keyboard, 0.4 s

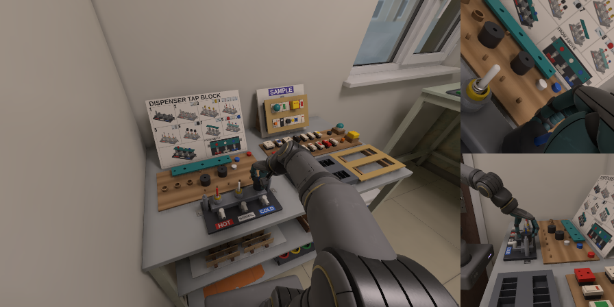R 100 462 426, 0 100 -1, -46 1 89, 35, tips 11 14 104, 17 61 105, 4 62 105. Camera 539, 0 62 79, 100 0 0

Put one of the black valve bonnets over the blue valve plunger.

> d1 e43 x15 thumb 1 0 -1
